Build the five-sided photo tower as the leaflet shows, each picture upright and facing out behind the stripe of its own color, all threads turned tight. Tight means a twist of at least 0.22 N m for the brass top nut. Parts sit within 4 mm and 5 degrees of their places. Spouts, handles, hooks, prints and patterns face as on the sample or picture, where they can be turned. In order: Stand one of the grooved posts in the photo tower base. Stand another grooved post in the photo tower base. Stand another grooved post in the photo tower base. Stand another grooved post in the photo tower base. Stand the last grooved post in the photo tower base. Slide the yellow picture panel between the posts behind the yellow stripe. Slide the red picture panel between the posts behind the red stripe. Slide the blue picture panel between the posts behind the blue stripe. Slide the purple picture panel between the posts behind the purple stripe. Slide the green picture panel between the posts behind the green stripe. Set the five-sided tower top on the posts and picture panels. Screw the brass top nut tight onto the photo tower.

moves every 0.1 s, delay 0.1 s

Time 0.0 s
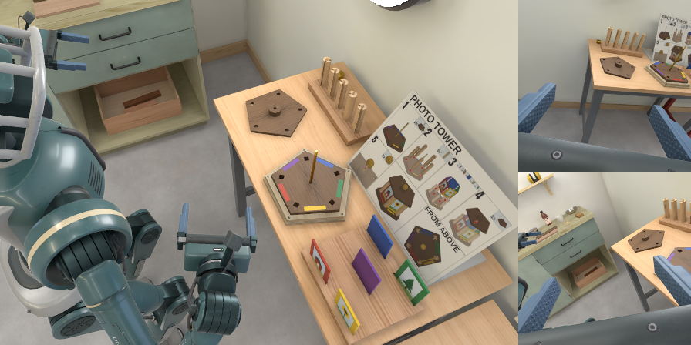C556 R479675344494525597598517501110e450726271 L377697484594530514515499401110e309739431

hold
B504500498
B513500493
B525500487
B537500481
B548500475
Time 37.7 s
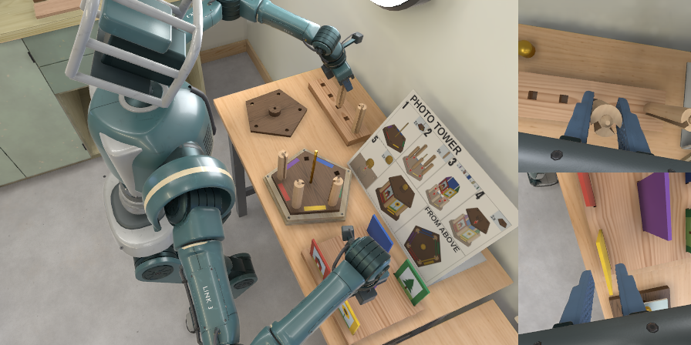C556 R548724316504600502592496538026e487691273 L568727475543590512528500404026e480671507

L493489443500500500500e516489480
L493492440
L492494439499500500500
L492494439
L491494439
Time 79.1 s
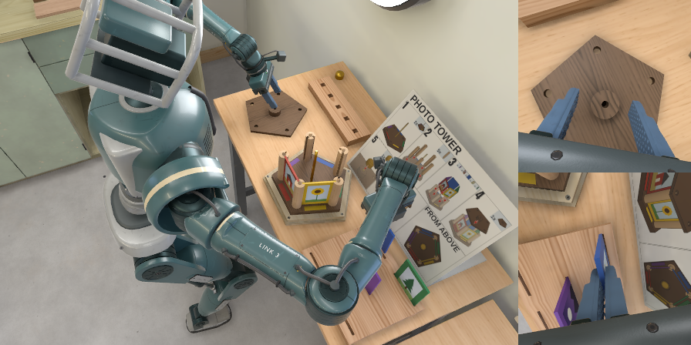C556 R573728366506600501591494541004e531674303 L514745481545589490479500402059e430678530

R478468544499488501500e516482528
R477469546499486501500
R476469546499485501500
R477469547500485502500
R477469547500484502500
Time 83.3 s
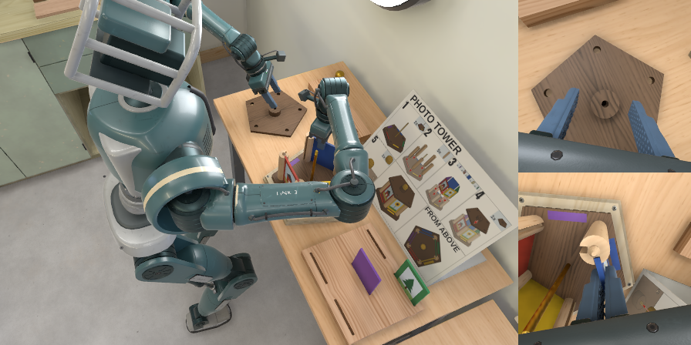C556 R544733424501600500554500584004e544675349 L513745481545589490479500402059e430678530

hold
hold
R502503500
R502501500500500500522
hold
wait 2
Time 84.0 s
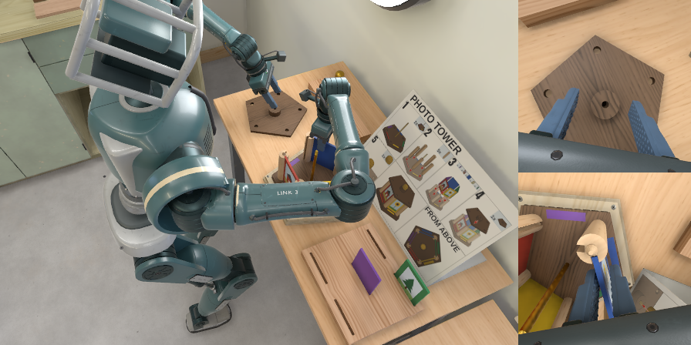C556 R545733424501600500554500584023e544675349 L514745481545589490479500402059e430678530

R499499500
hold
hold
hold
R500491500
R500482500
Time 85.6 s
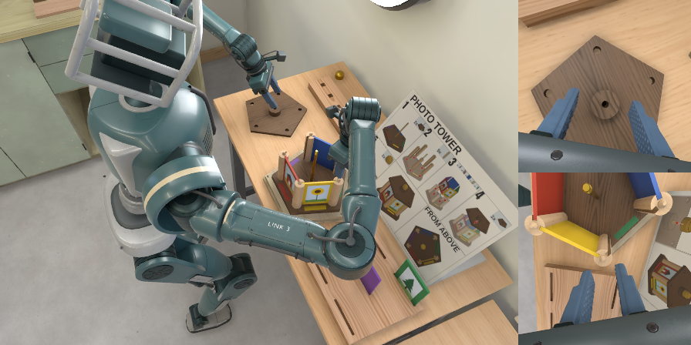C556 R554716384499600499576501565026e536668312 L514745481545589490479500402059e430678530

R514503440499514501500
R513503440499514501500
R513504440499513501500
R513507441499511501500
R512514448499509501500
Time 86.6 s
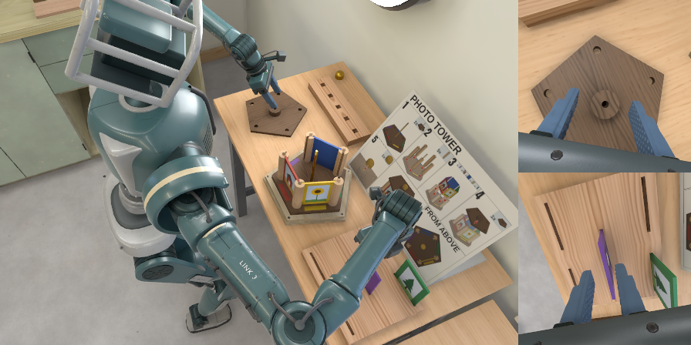C556 R564728339496600498592505538026e514675285 L514745481545589490479500402059e430678530

R500500500
hold
R500501500
R500506500
R499512500
R499519501499500500500e501500500
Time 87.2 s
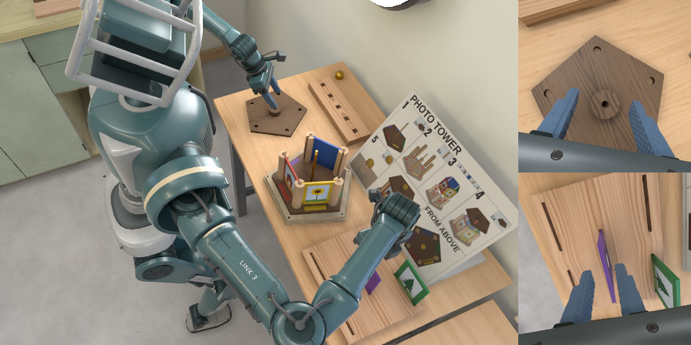C556 R563731339496600498592504538026e514676285 L514745481545589490479500402059e430678530

R500522501
R500520500
R500515499
R500507500
hold
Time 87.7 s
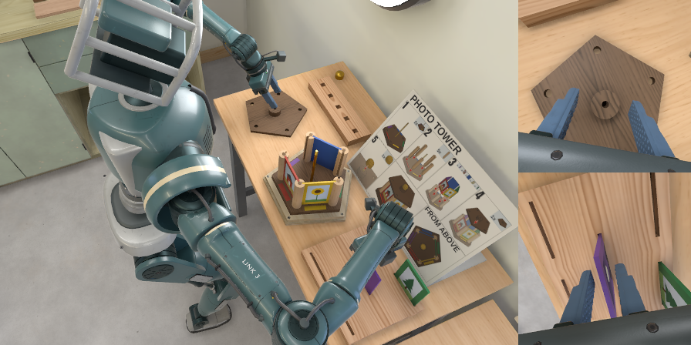C556 R563740339496600497592505538026e515676286 L514745481545589490479500402059e430678530

hold
R500500500500500499474
hold
hold
hold
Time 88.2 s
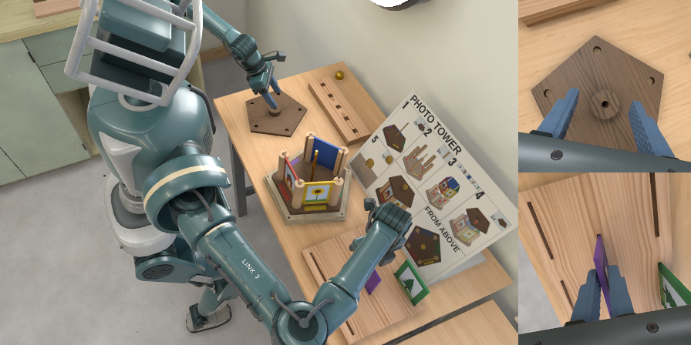C556 R563740339497600497592504538005e515676286 L514745481545589490479500402059e430678530

hold
hold
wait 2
R500493500
R500484501
R499477505500498500500
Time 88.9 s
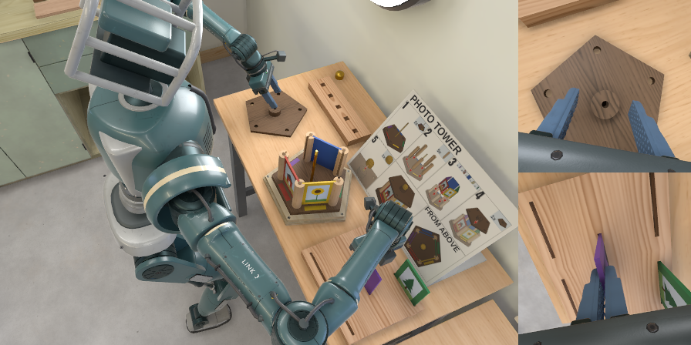C556 R563736339497600497592504538004e514676285 L514745481545589490479500402059e430678530

R495474510500495500500
R489471522501489500500
R483468534501484500500
R479468542501478501500e518489517
R477470544501474500500e520487520
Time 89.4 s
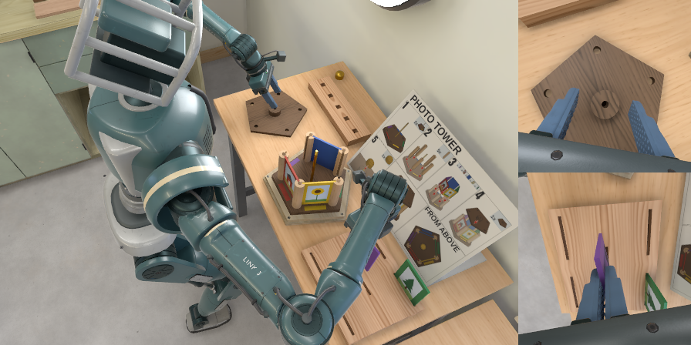C556 R557721353497600498581503559004e520672290 L514745481545589490479500402059e430678530

R477472543501471500500e521488523
R478473543501470500500e522488526
R480474541501469500500e521487528
R480475540501469500500e520486531
R480475539501469500500e518485531
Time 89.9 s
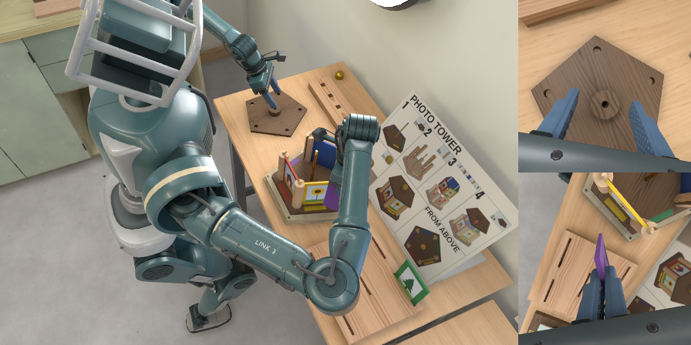C556 R545706376499600498536502593004e531665305 L514745481545589490479500402059e430678530

R481475538501470500500
R481476538501470500500
R480475540501469500500e512481538
R479474542501469500500e507473540
R478474543501470500500e504473543
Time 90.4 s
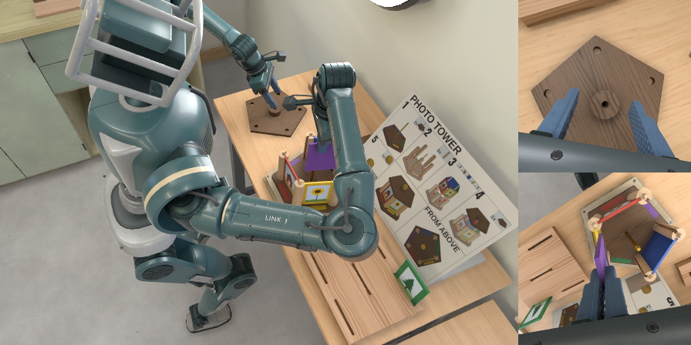C556 R534692398500600499479501598004e538654325 L514745481545589490479500402059e430678530

R476480546501472500500e501474545
R477491547501474500500e500481546
R483513536501480500500e503498535
R490531522501486500500e506513520
R496532509501491500500e505514508
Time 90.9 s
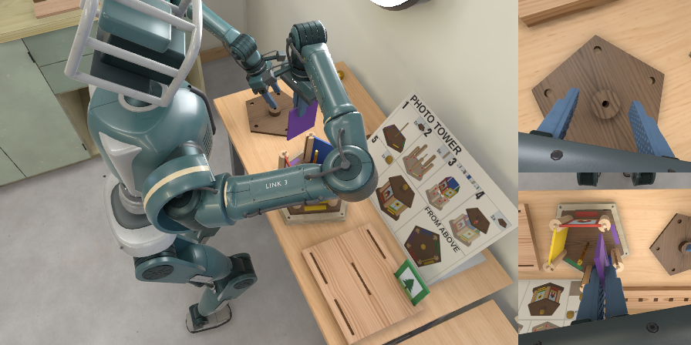C556 R524693418501600499440501580004e540649346 L514745481545589490479500402059e430678530

R498523502500495500500e504512502
R499511500e502506499
hold
hold
hold
hold
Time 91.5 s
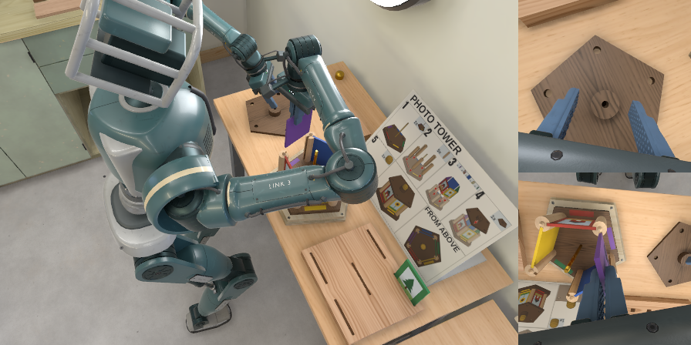C556 R523699419501600500437501577004e540652346 L514745481545589490479500402059e430678530

R501504500
R502508500
R502509501
R502509501
R502509500
R501508500
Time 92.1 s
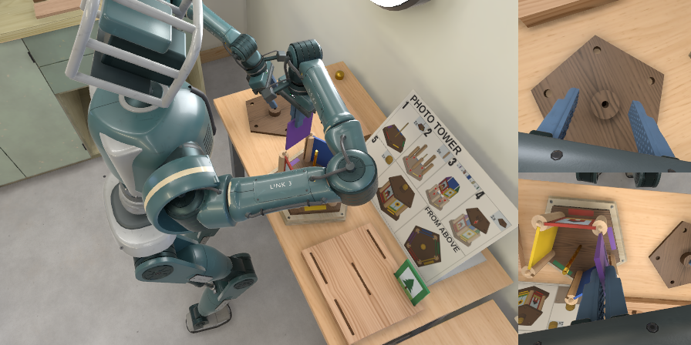C556 R524703419501600499437501577004e541655346 L514745481545589490479500402059e430678530

R500507500
R500507500
hold
R500501500
R500500500500500499500
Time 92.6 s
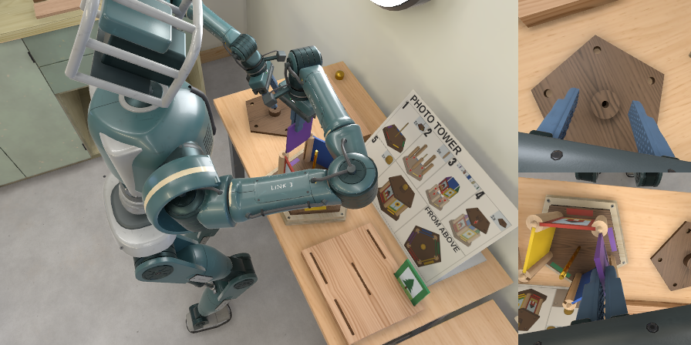C556 R524707419500600500437501577004e542656346 L514745481545589490479500402059e430678530

hold
hold
R500508500
R500517500
R501527500
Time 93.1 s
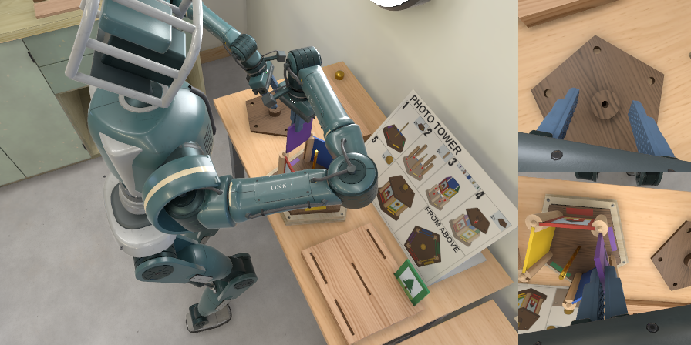C556 R524709419501600500437501577004e542658346 L514745481545589490479500402059e430678530

R501534500
R501537500
R501536500
R501530500500501500500e502512500
R501522500
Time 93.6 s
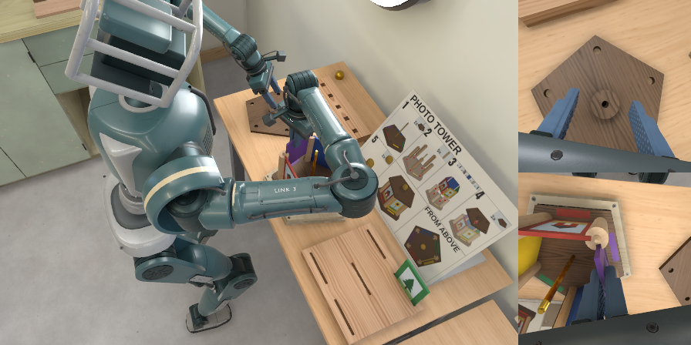C556 R524727419500600500436500577004e544667347 L514745481545589490479500402059e430678530

R501516500
R501512500
R502506500
R502504500
hold
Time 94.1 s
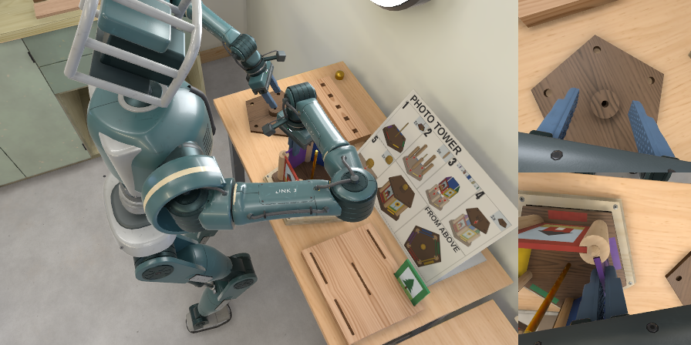C556 R524733419500600500437500577004e544669347 L513745481545589490479500402059e430678530

hold
R502502501
R502501501499500500522
R502500500
hold
hold
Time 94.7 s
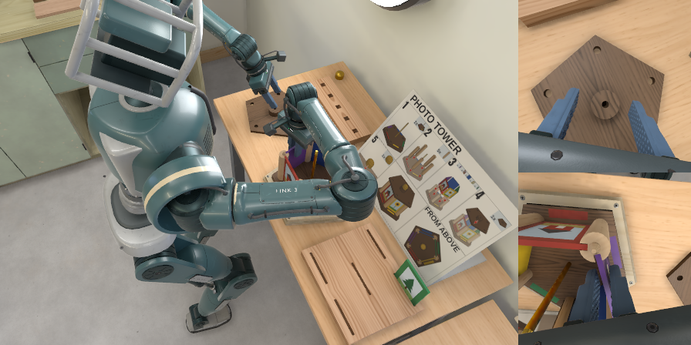C556 R525733419500600499436501577022e544669347 L514745481545589490479500402059e430678530

hold
hold
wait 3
R500492500
R500482500501501500500
R500473500500503500500
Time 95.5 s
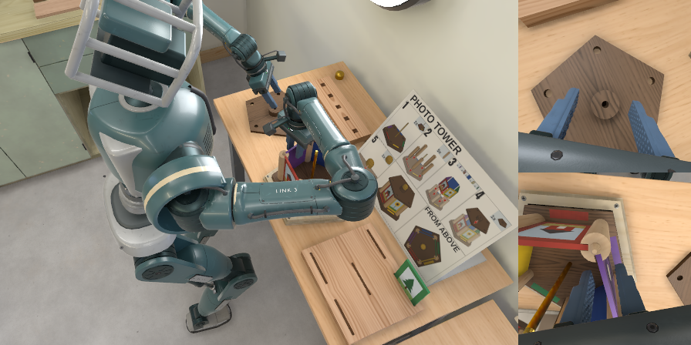C556 R524730419500600500437501577026e544667346 L514745481545589490479500402059e430678530

R501468499500507500500
R504464494500517500500
R508462488500526500500
R513469482499531500500
R516480477499532500500e494485475
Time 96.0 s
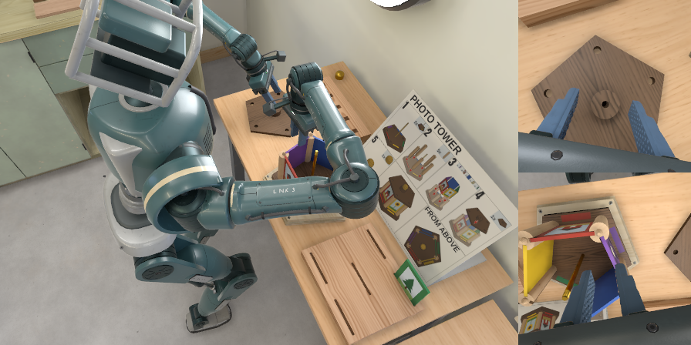C556 R527712415501600500463500593026e542658340 L514745481545589490479500402059e430678530

R518491475500532500500
R518497475500532500500
R517502476499533501500
R516505478499533501500
R515505479499533500500
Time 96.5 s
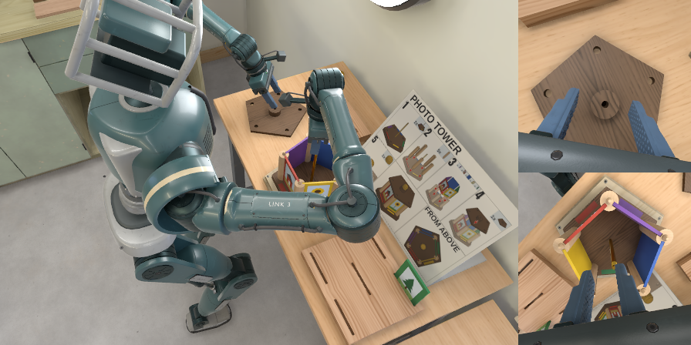C556 R536709402500600499524501597026e539657326 L514745481545589490479500402059e430678530

R515505480499532500500
R515505481499532500500
R514505481499533500500e494501483
R514505481499533500500e493499483
R513505482499532499500
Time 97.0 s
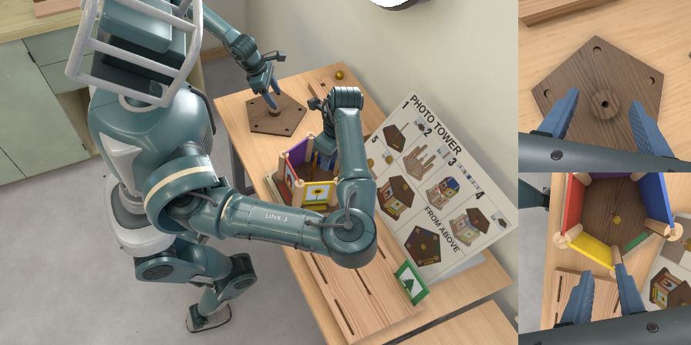C556 R544712391499600499575502566026e536658316 L514745481545589490479500402059e430678530

R513505482499532500500
R513504482499533500500
R513505482499533500500
R512504483499532500500
R513504483499532500500
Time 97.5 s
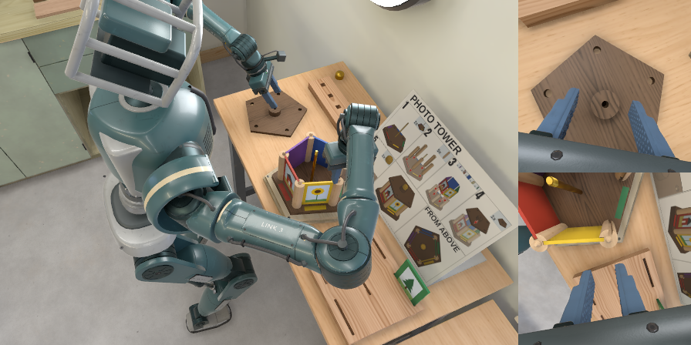C556 R551714382498600498599502510026e533660309 L514745481545589490479500402059e430678530

R513505482499533500500e493500488
R512505482499533500500
R512504483499533500500
R513504483499532500500
R513505483499532500500
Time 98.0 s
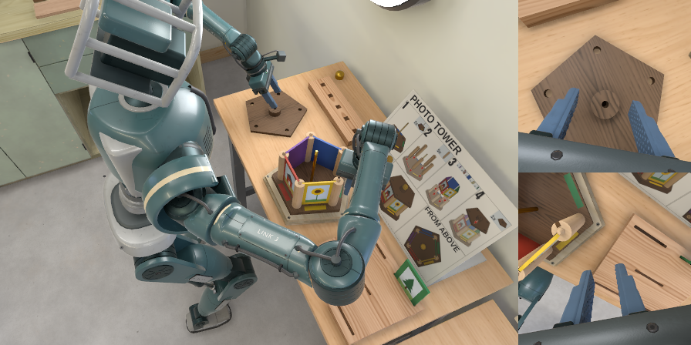C556 R558717372497600499587502450026e529661303 L514745481545589490479500402059e430678530

R513505483499533500500
R513505482498533500500
R513504482498532500500
R513504482499532500500e495499494
R513504481499533500500
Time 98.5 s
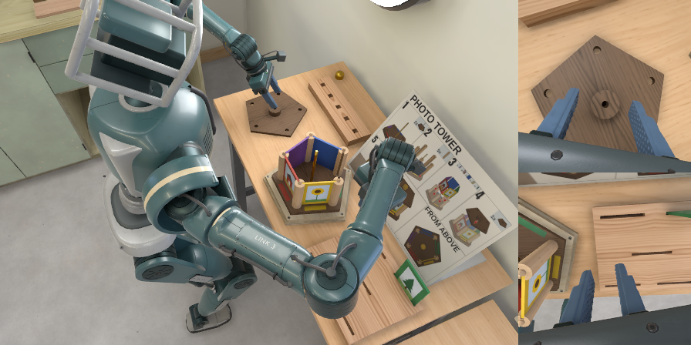C556 R565719362496600498542500409026e527663299 L514745481545589490479500402059e430678530

R514504481499533500500
R514505480498532500500
R514506480498532500500
R515506480498533500500
R516506479499533500500
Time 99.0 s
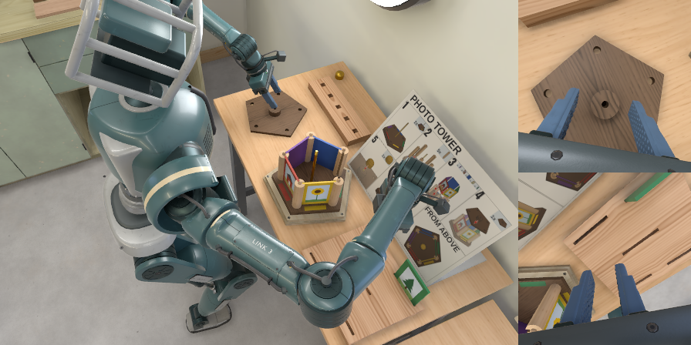C556 R573722352496600499482498402026e525664296 L514745481545589490479500402059e430678530

R517506478499532500500
R517506476498532500500
R519506474498532500500
R520507472498532500500e501499501
R522508470499530500500
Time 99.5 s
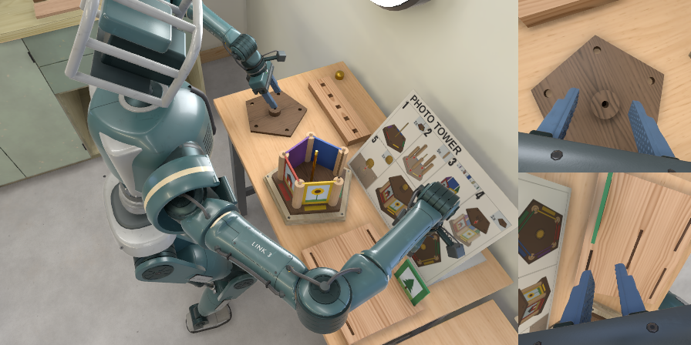C556 R583725338495600499428496430026e524666296 L514745481545589490479500402059e430678530

R522507471499527499500
R518507475499520500500
R513505482499512500500
R507502491
R502500497500501499500
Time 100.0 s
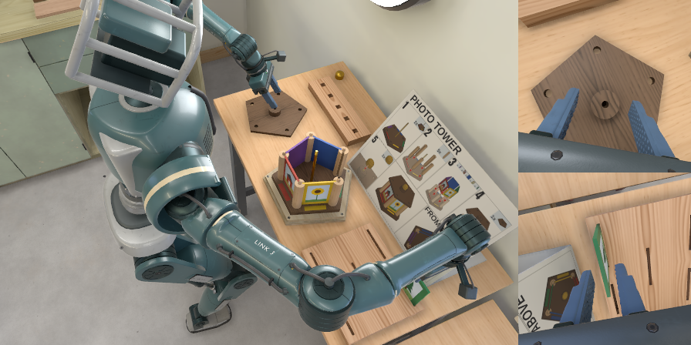C556 R592729325495600499407495462026e526667297 L514745481545589490479500402059e430678530

hold
hold
R501506501499500500500
R501513500498500500500
R501520500
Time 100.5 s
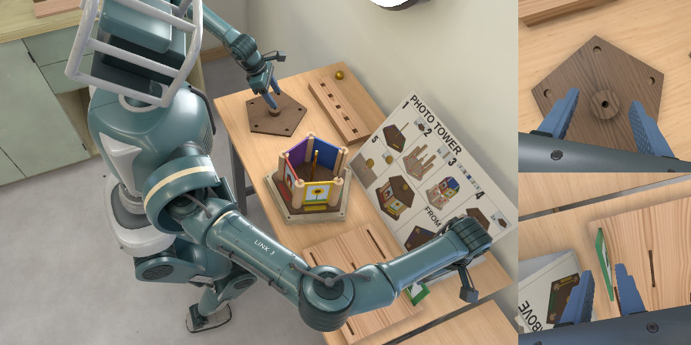C556 R592730325496600498407495463026e526668297 L514745481545589490479500402059e430678530

R500522500
R500520499
R500515499
R500507500
hold
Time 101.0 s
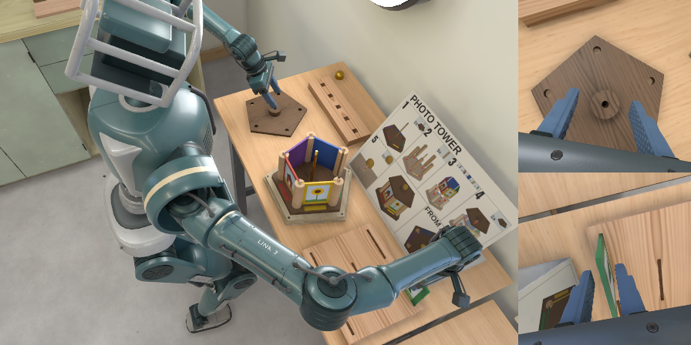C556 R592740325496600497407495462026e527670298 L514745481545589490479500402059e430678530

hold
R500500500499500499474
hold
R500500500500500500500
hold
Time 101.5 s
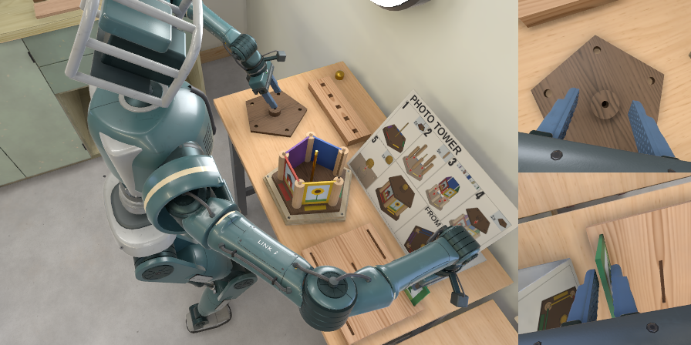C556 R592740325497600497407496462007e527670298 L514745481545589490479500402059e430678530

hold
hold
hold
hold
R501492501
R500484502500499500500
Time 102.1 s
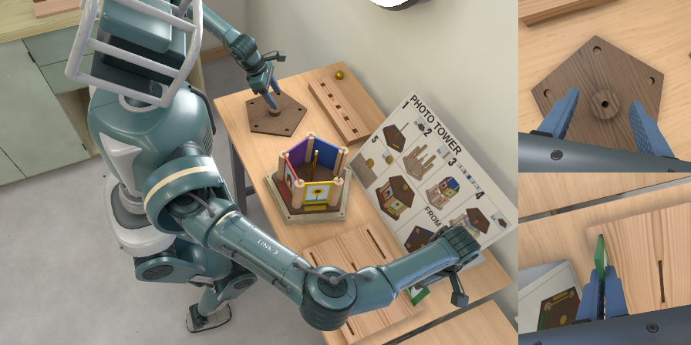C556 R592739325496600497408495462004e527670298 L514745481545589490479500402059e430678530

R498476507501496500500
R494473514501490499500
R487473526501481500500
R482475537501474500500e501488503
R482479540501469500500
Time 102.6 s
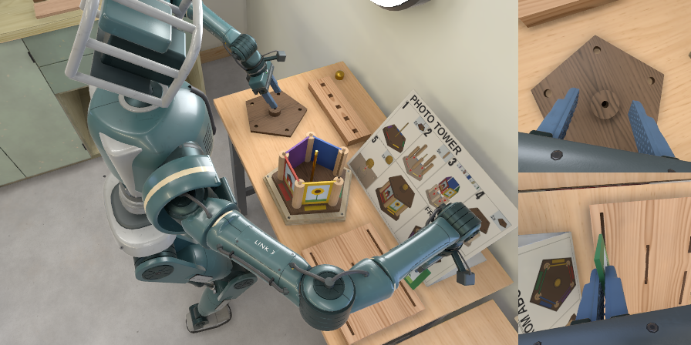C556 R588725336497600497421496439004e526665298 L514745481545589490479500402059e430678530

R483482538502468500500
R484485535502468501500
R485486532502467501500
R486487531502467500500
R486487530502468499500
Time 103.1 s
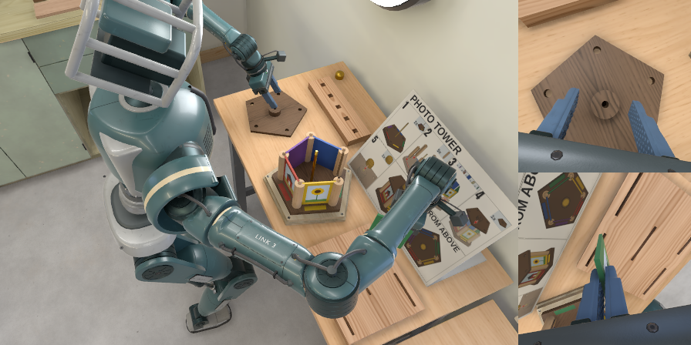C556 R579717355498600498471498404004e528662302 L514745481545589490479500402059e430678530

R486488529501468500500e506492511
R487488529501468500500e506491512
R487487529501468500500e506491513
R487487528501467500500
R487487529501467499500
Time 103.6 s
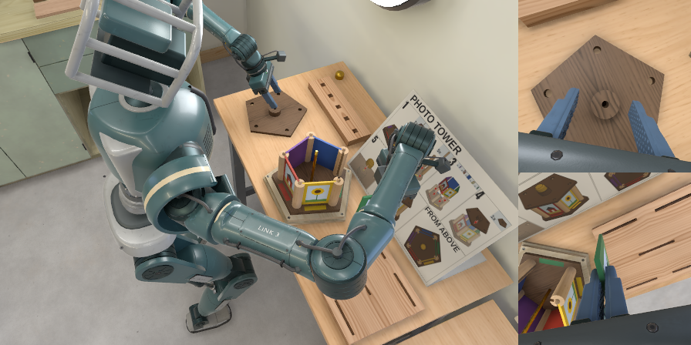C556 R572710371499600499531499405004e532658308 L514745481545589490479500402059e430678530

R486487530502468499500
R485487531501468500500
R485486533501468500500
R484485536501468499500
R483484538501468499500
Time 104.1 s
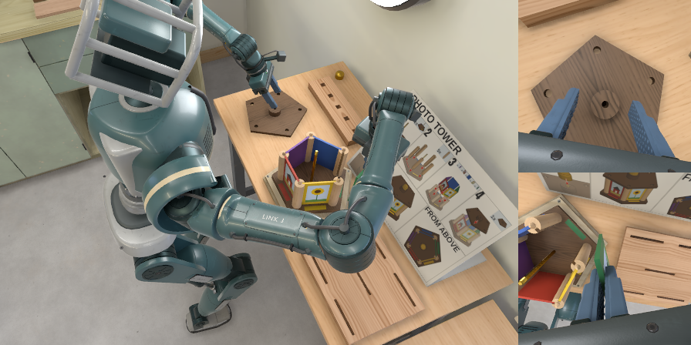C556 R564702389500600500580500440004e536654319 L514745481545589490479500402059e430678530

R481484540500471500500e507488531
R481487540500476500500e505488532
R486497530501484500500
R492505518501491500500
R497505507
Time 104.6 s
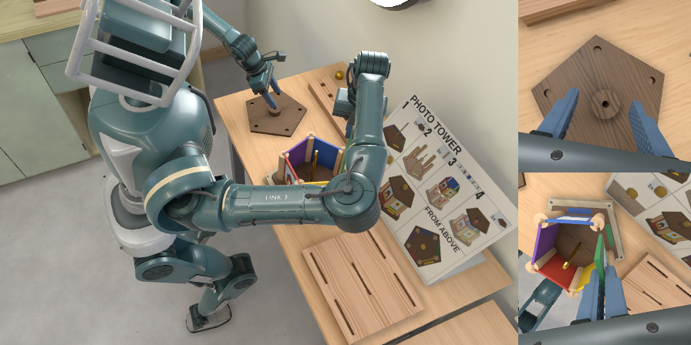C556 R556699406500600500597500474004e539651333 L514745481545589490479500402059e430678530

R500502502
hold
hold
R500504499
R500508499
R501510499
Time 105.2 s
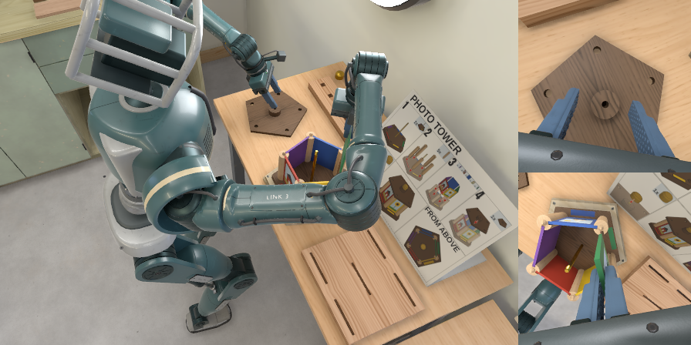C556 R555700406500600500597500475004e539652333 L514745481545589490479500402059e430678530

R501510499
R501510499
R500509500
R500508500
R500507500
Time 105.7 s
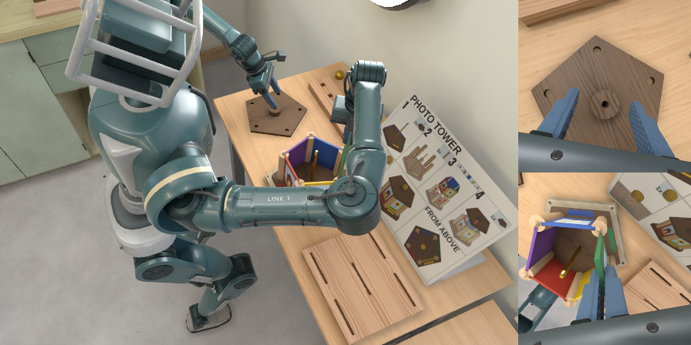C556 R556706406500600501597500475004e540654332 L514745481545589490479500402059e430678530

R500505500
hold
hold
hold
hold
R501508500
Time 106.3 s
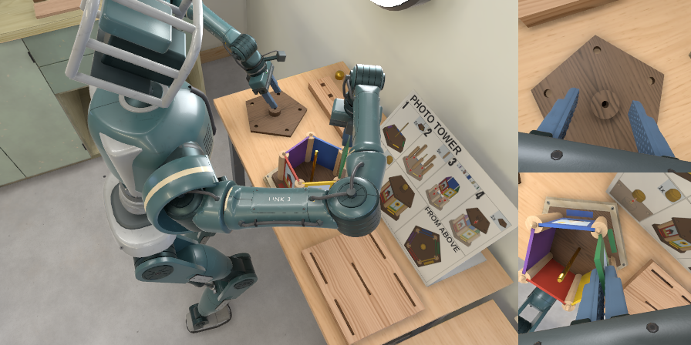C556 R556707406500600500597500475004e540655332 L514745481545589490479500402059e430678530

R501517500499500499500
R501527500
R501533500
R501537500
R501536500
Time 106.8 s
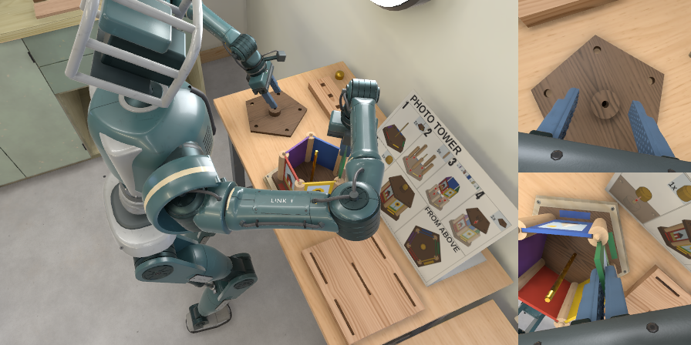C556 R556722406501600500597499475004e541661333 L514745481545589490479500402059e430678530

R501530499499500499500e502509502
R501522499
R502516500
R502512500
R502506500
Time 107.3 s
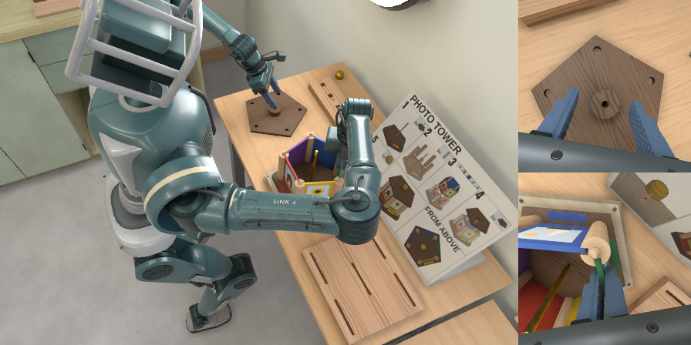C556 R556733406500600499597499475004e542666334 L513745481545589490479500402059e430678530

hold
hold
R502502500
R502500500500501499522
hold
hold
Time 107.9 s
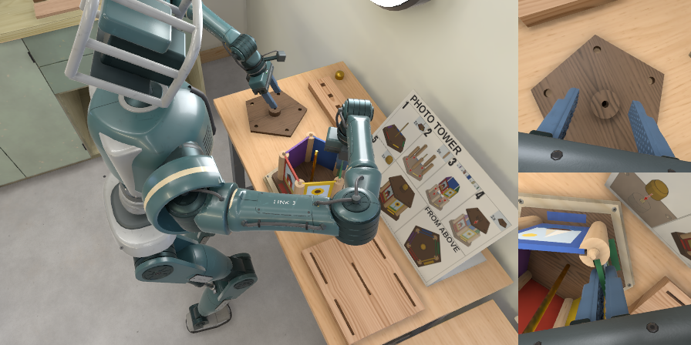C556 R556733406501600499597499475014e542666333 L514745481545589490479500402059e430678530

R500499500
hold
hold
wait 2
R500491500
R500482499
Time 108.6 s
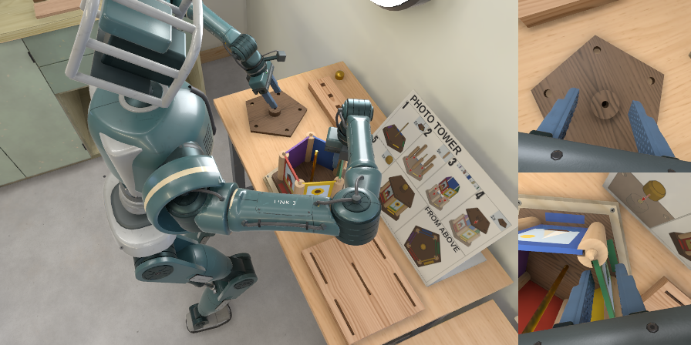C556 R556733406501600499597498475026e542665333 L514745481545589490479500402059e430678530

R500474497
R502471491500502499511
R508471474500506496500
R513473457500510494521
R516477447500515492500e481490452
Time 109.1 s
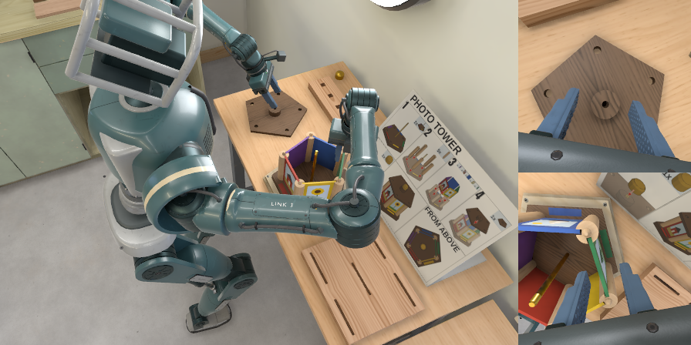C556 R559718398506600499595495469041e538659322 L514745481545589490479500402059e430678530

R517480443501518490523
R518482442502519488500
R519482441503520488523
R519481441503520488500
R517481442504518489515
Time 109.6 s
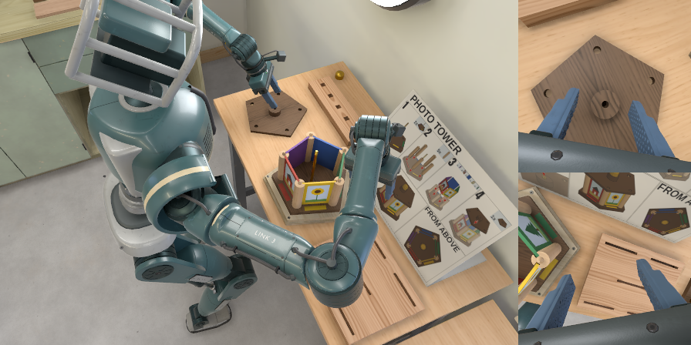C556 R568707367525597499576480438082e524660296 L514745481545589490479500402059e430678530

R516482447504514491500
R514484452503511493500
R511488464502507496500
R507493476501504498500
R504497489
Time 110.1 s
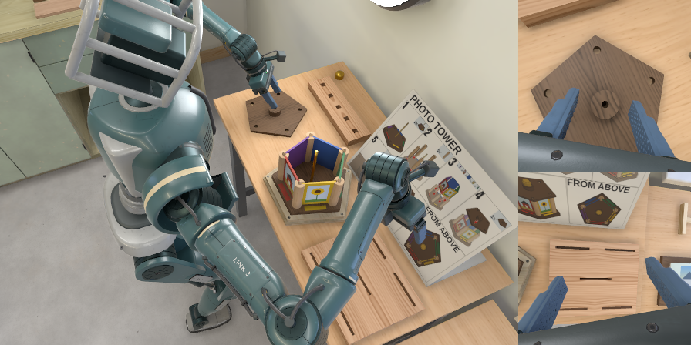C556 R576699342537593498558475422093e512666284 L514745481545589490479500402059e430678530

R501499497499500499503
hold
R500500500500500500500
hold
hold
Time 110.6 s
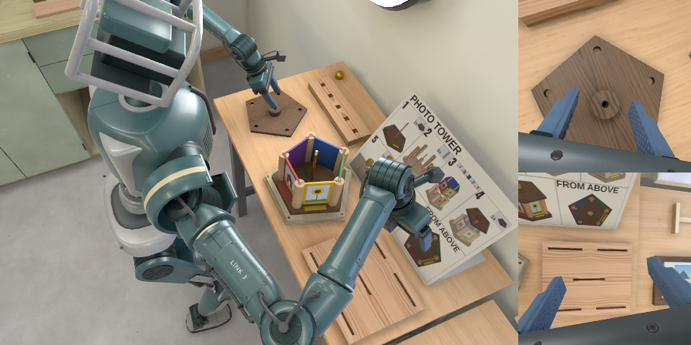C556 R576698340538592498557475422096e511667284 L514745481545589490479500402059e430678530

hold
L499507498
L498515497
L498523497
L499525497
